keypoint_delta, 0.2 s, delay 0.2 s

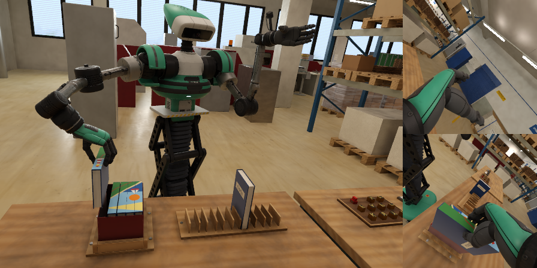R -290 381 754, 3 100 8, 94 -6 34, 20, tips 16 30 124, 22 66 126, 4 64 125, -12 63 121, -26 61 109. L 355 -85 1061, -15 -12 -98, -99 8 14, 96, tips 15 12 123, 21 -106 124, 4 -106 125, -13 -107 122, -28 -104 102. Base. Camera 662, 3 33 94, 100 -9 0

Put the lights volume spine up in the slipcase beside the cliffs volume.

R504517499521499508493500498t499536483i498477491m500490495r501494499l499499499 L500500501 B500500500
